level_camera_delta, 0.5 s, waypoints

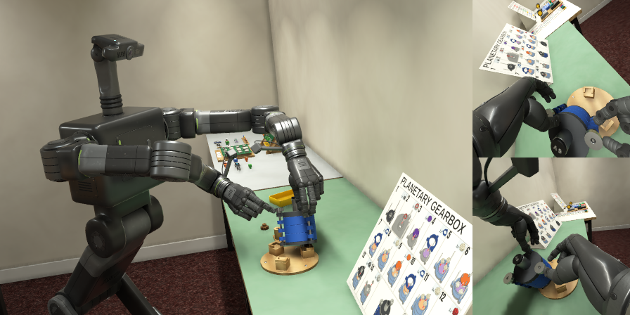R 35 493 1319, 82 56 -12, 2 -24 -97, 6, tips 15 32 124, 16 62 126, 7 44 75, -10 40 66, -21 39 60. L 123 483 1264, 0 100 0, -28 0 96, 36, tips 13 -20 124, 24 -71 125, 6 -71 125, -10 -40 66, -22 -39 59. Base. Camera 628, -3 24 97, 99 12 0

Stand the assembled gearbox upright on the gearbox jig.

R501501499500500500501t500500500i500500500m500500500r500500500l501500500 L500507499500500500498t502497500i500500500m500500500r500500500l500500500 B500500500
